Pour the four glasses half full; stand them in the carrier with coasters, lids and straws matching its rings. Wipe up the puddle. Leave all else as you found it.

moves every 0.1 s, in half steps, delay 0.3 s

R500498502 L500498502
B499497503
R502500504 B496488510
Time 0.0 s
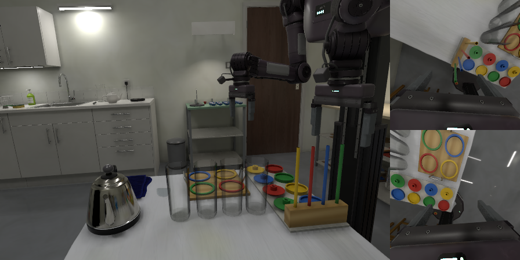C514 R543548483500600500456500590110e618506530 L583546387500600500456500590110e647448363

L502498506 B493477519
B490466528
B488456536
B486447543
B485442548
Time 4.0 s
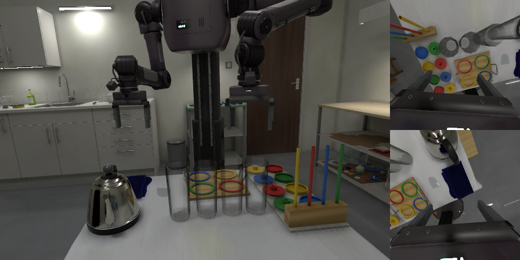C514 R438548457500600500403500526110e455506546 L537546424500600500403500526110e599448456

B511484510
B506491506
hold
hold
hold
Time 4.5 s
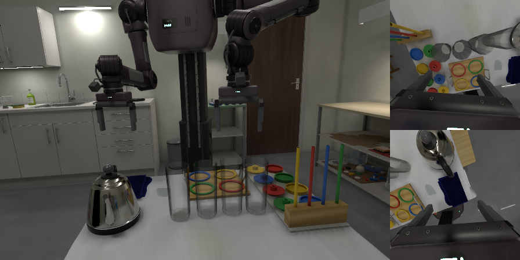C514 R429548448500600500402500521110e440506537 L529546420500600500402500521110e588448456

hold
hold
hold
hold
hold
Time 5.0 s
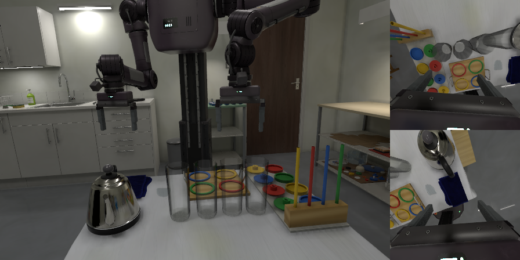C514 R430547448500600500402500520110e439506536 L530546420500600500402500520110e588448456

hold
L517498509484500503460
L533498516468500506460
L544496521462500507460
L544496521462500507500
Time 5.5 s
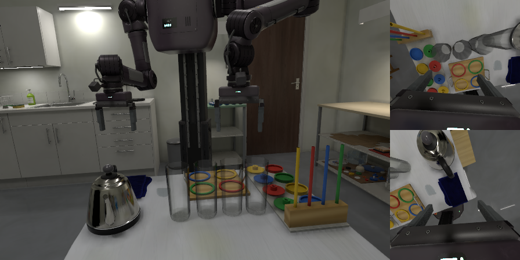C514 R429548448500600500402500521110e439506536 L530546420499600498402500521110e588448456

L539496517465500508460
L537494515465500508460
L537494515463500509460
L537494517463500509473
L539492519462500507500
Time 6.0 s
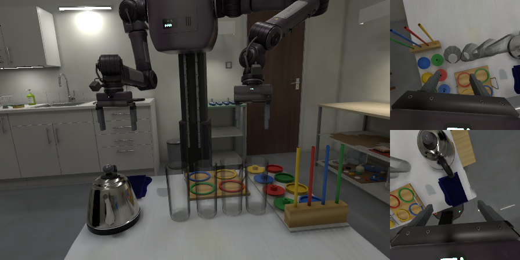C514 R430547448500600500402500521110e439506536 L542545424493594465402500520064e605443476

L541490519462498507500
L541490517463498509500
L543490515460500507500
L541490515460500507500
L537490515464500506500
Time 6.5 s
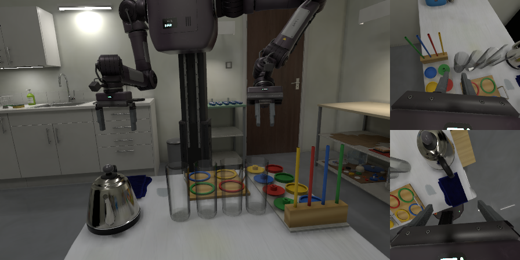C514 R430547448500600500402500521110e439506536 L553544429487576436402500520030e613436493

L523492510476500504500
L506494506
hold
hold
hold
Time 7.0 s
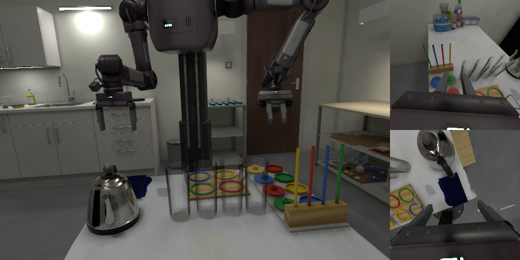C514 R430547448500600500402500521110e439506535 L563542432483555418402500520030e613440493

hold
hold
hold
hold
L496498504
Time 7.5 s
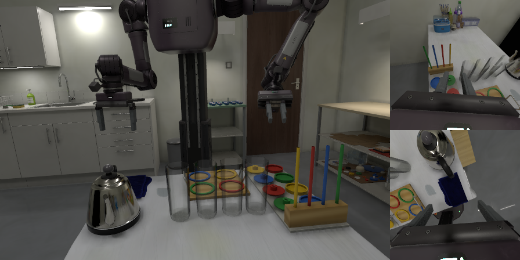C514 R430548448500600500402500521110e439506536 L563542432484555418402500520030e613440493

hold
hold
hold
hold
hold
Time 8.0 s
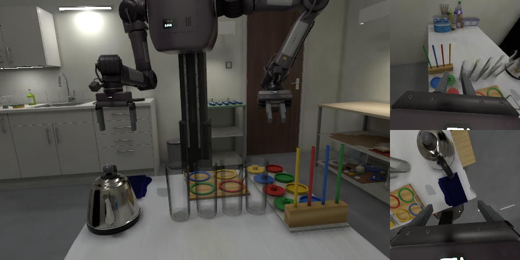C514 R430548448500600500402500521110e439506536 L562542433484555418402500520030e613441493

hold
Le501502508
hold
hold
Le500500506
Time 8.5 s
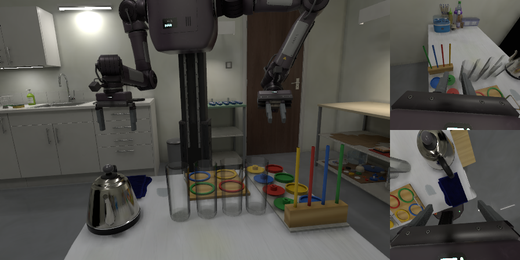C514 R430548448500600500402500521110e439506536 L562542433484555418402500520030e613441493

hold
L498498504e501504510
Le503500510
hold
hold
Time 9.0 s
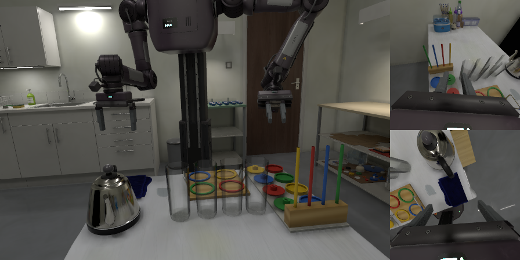C514 R430547448500600500402500521110e439506536 L563542433484555418402500520030e613441495

Le501506512
hold
hold
Le501504510
hold
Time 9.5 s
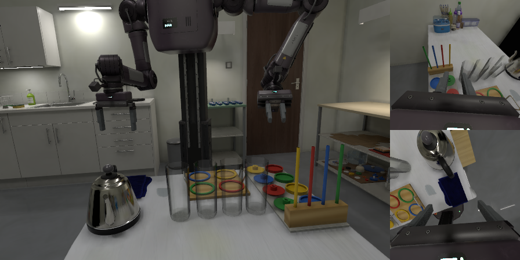C514 R430547448500600500402500521110e439506536 L562542432484554418402500520030e614441497

L498500504e501504510
Le501506516
hold
Le501506518
Le502506522
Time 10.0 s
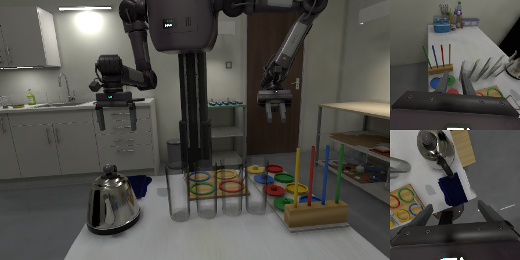C514 R430547448500600500402500521110e439506536 L562542433484555418402500520030e614442500

Le502506524
Le500510530
Le501510540
L498498502e497516548
Le496518556
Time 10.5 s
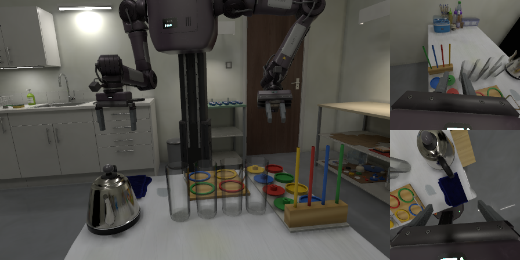C514 R430548448500600500402500521110e439506536 L562542433484555418402500520030e615443505

Le490524565
Le488522565
Le489518541
hold
hold
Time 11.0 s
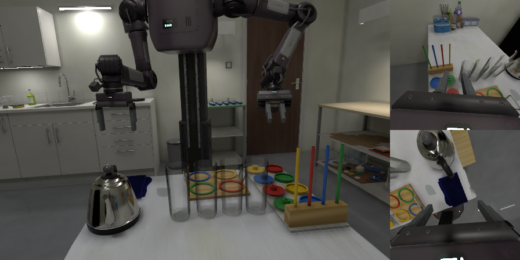C514 R430548448500600500402500521110e439506535 L562542433484555418402500519030e614448520

hold
hold
L498496500
L498496498e495508514
L500496494e488518529
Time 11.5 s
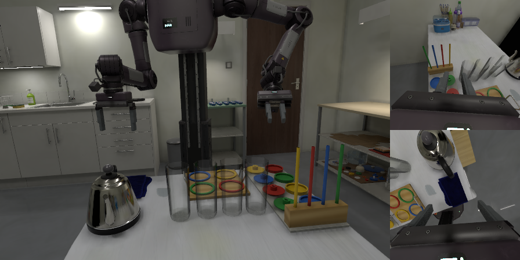C514 R430548448500600500402500521110e439506535 L562542433484555418402500520030e613450525

L501496490498498498500e484526535
L503496488498498496500e481530537
L503496488500498496500e473536544
L505494486e465540551
L505494486500498498500e457546551
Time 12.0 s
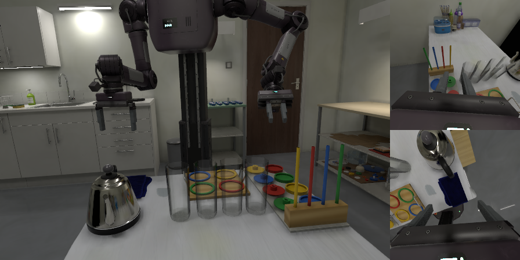C514 R430548448500600500402500521110e439506535 L563541431485554417402501519030e611453530

L507494487498498496500e449550552
L507494491e441552550
L508494495500498498500e435552549
L508494499e429552543
Le422550537
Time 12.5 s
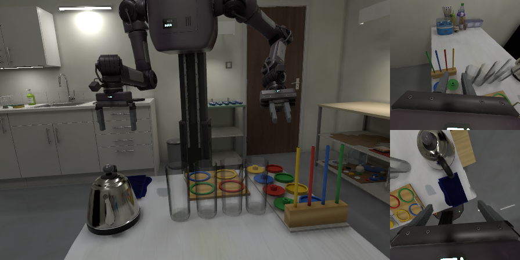C514 R430547448500600500402500521110e439506535 L565541426488554417402504517030e600465544

L500498506e418546530
L499500512500502502500e417542524
L495502516e419538520
L493504517502502502500e423534513
L489502517502502504500e430528507
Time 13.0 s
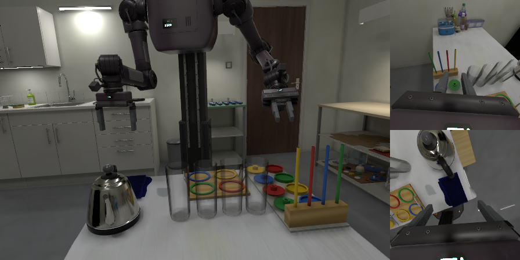C514 R430547448500600500402500521110e439505535 L566540426489554417401505516030e580478556

L487502517500502504500e436520504
L487504517500502502500e446516502
L489502515500502502500e456512499
L491502511500502502500e470508498
L494500506e482504499
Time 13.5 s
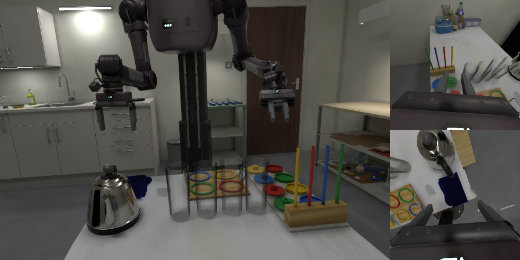C514 R430547448500600500402500521110e439506535 L564541430485555418402501519030e560486560

L498500504
hold
hold
L498498502
R498500502
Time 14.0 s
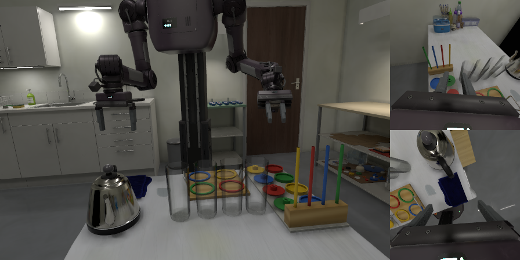C514 R429548448500600500402500521110e439506535 L562542432484555418402500520030e552488560

R498502498498496500500
R496504496494492500500
R495506492492486501500
R493510490488482501500e479502513
R491512487484476503500e471502520
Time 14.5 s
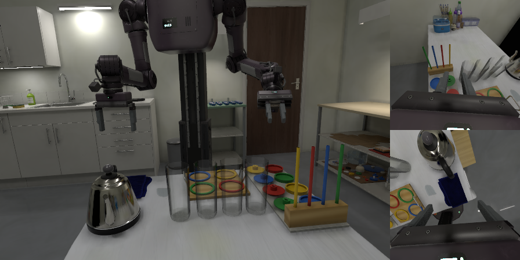C514 R429548447500600499402500519110e438506535 L562542432484555418402500520030e552488560

R489514485482470505500e469500522
R487514479480466505500e467500522
R484514477477462510500
R482512477473456514500
R480510477471452518500e456494531
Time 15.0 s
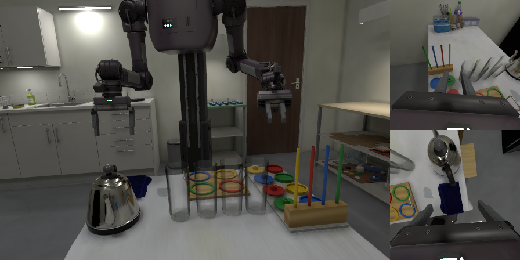C514 R427551443498599486400498496110e433506539 L562542432484555418402500520030e552488560

R478508475471448522500e456490533
R478504477470446528500e452488533
R479502479468444534500e448484538
R477496484467442540500e446480538
R477488486467440546500e444476536
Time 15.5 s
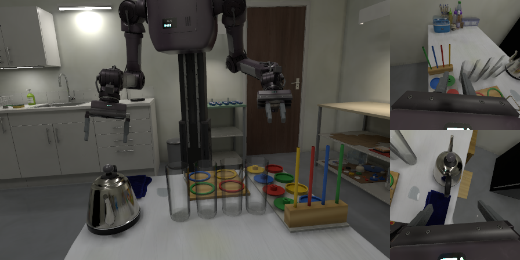C514 R422554436494591460414475456110e422505547 L562542432484555418402500520030e552488560

R481484491466440553500e446474534
R484478495466440557500e446470534
R486472503466442560500e446468530
R491466509466444564500e448466528
R495464514467448566500e450464524
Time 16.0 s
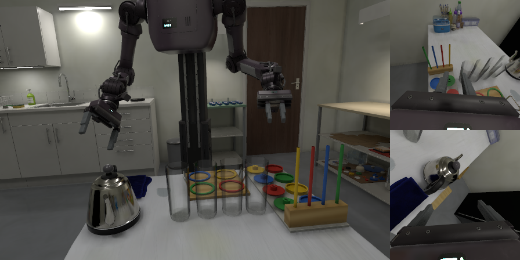C514 R416552432490571430468431435110e407499557 L562542432484555418402500520030e552488560

R499460520467452568500e453462519
R504458528467456568500
R508456532467460566500
R510456535466464564500
R513456539468466562500
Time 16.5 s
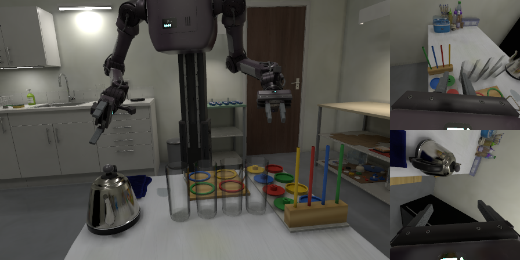C514 R414543436496540409546420462110e393489565 L562542432484555418402500520030e552488560

R513460541470470558500
R513462539470476552500
R515466539471480546500
R515468537475482542500
R512474533476484536500
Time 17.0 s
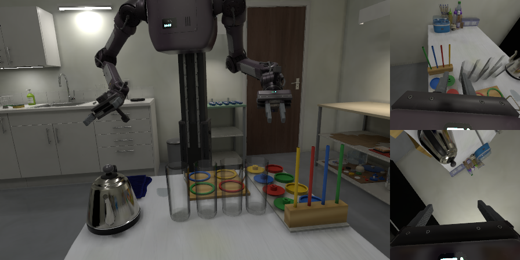C514 R417532445510516402588453501110e382478568 L562542432484555418402500520030e552488560

R512478529480488527500
R508482524485492521500
R507488518489494515500
R505492510493496509500
hold
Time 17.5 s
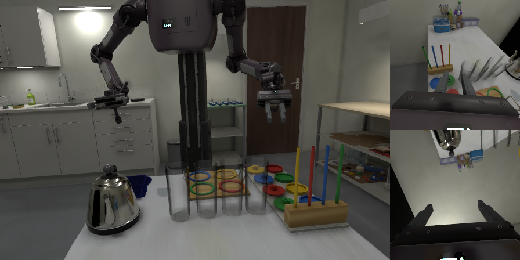C514 R421524455523499403597493523110e376471568 L562542432484555418402500520030e552488560

R502498502
hold
hold
hold
hold
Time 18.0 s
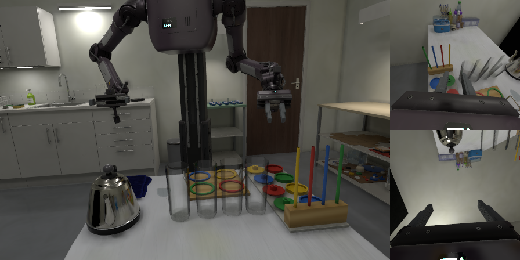C514 R421523456526496403597500526110e375470568 L562542432484555418402500520030e552488560

hold
R500498502
hold
R502498502
hold
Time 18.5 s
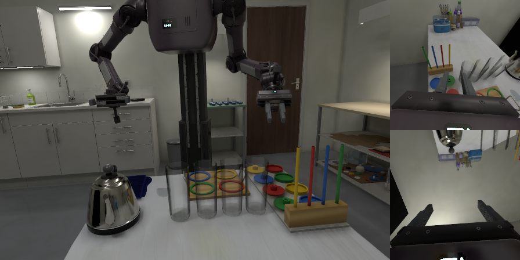C514 R421523456526496403597500526110e375470568 L562542432484555418402500520030e552488560

hold
R500504502 L502504502
R500514502e498514498 L502514502e500516500
R502530502e496532498 L500530500e500534500
R502544500e500544498 L500544500e500544500
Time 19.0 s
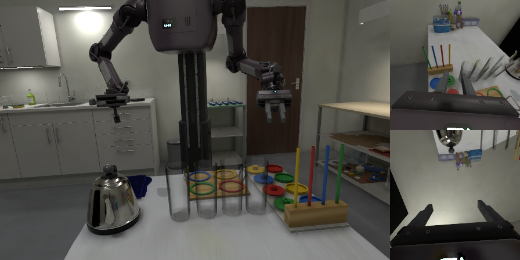C514 R421523457526496403597500526110e375470568 L562542432484555418402500520030e552488560

R500550500e504548500 L500550502e500544498
R500550502e504546500 L502550502e498544498
R502540502e500540500 L502542502e500542498
R502532502e498536500 L500534502e500540502
R502522502e494526500 L500522502e502534504
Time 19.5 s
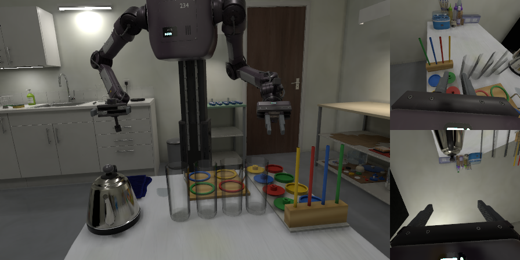C514 R421534457526496403597500526110e376479568 L562553432484555418402500520030e552497560

Le502518502
R500500500
hold
hold
hold
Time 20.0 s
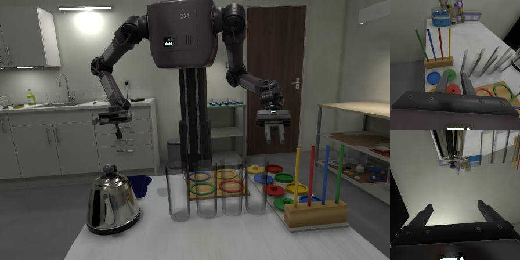C514 R422540457526496403597500526110e375487568 L562559432484555418402500520030e552506560

R505532486492500499460 L502500504
R508564469484500497460 L504500506
R511576463482500495460
R511576463484500495500
R511576463484500495500
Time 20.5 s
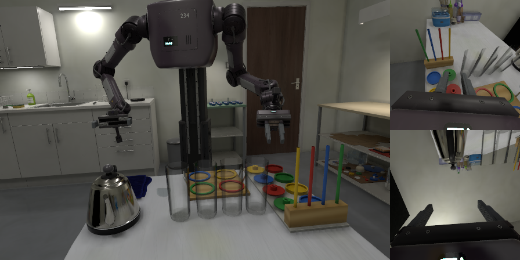C514 R422545454526492404597500526110e377491568 L562559433484555418402500520030e552506560

R511574463484500495460
R513568457488500497467
R513560453490500499500
R508536469
R503514490500502500500
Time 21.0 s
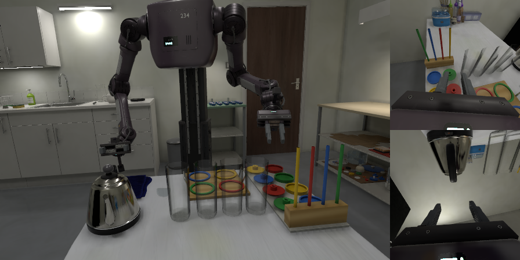C514 R424564445525475406597500526069e400514555 L563559433484555418402500520030e552506560

hold
hold
hold
hold
hold
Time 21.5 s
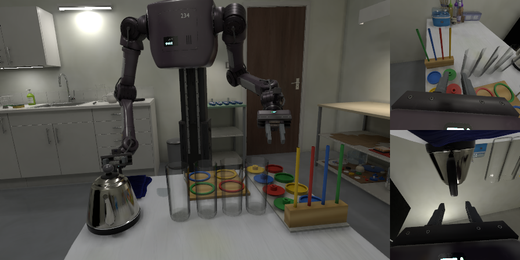C514 R427572437524471408597501525050e411521544 L563559433484555418402500520030e552505560

hold
L502500502
hold
hold
hold
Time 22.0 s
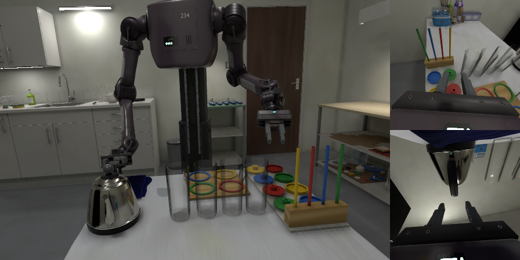C514 R426572437524471407597501525050e410520544 L563559433484555418402500520030e552506560

R510500467
R519500432
R525498420
R521498426
R516498445
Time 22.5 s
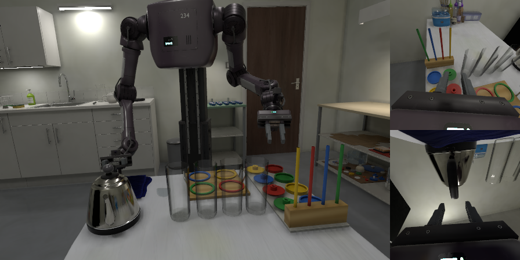C514 R428572433524471408597501525050e411521541 L563559433484555418402500520030e552506560

R512498465
R507500479
R503500486
R503498490
R503496490
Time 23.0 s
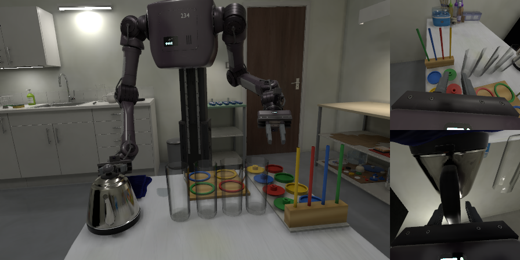C514 R432572416525471408597501525050e417522526 L563560433484555418402500520030e552505560

R503496492
hold
hold
R500494498498500498460
R500494498498500498460
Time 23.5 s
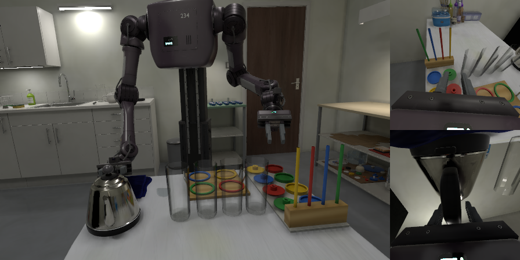C514 R433573415524472407597501525050e418522524 L563560433484555418402500520030e552506560

R502496498498500500460
hold
R502494498498500498460
hold
hold
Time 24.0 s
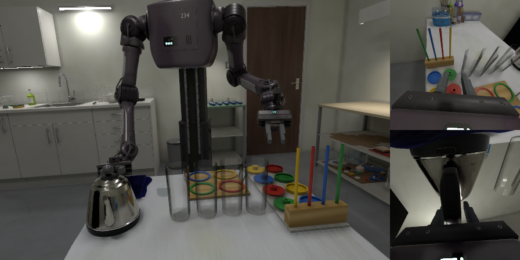C514 R433573414524472407597501525033e418522523 L563559433484555418402500520030e552506560

hold
R500494500498498500500
hold
hold
hold
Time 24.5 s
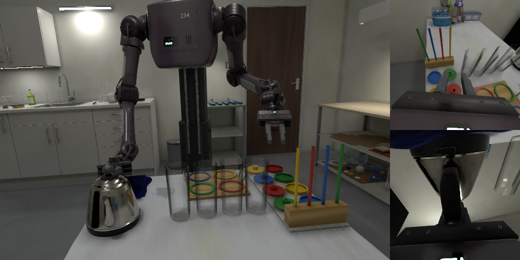C514 R433573414524472407597500525018e419522523 L563560433484555418402500520030e552506560

hold
hold
hold
hold
hold
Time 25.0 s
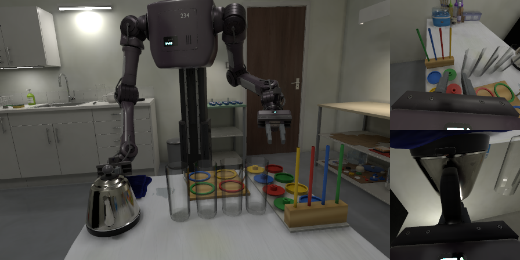C514 R433573414524472407597500525018e418522523 L563560433484555418402500520030e552505560

hold
hold
R502492500500500500500
R502486496
R502478494504500502500
